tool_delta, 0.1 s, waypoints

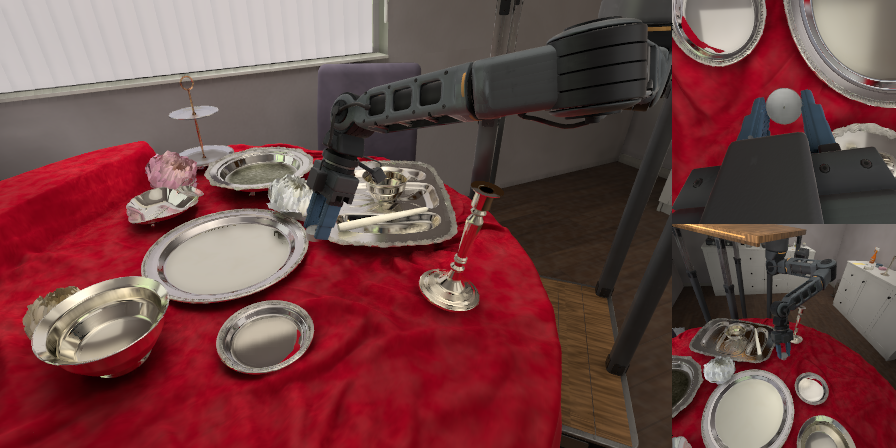R -58 400 664, -37 91 -19, -48 -1 88, 37. Camera 535, -3 51 86, 100 5 0

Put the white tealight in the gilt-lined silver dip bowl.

R477515491501500499497
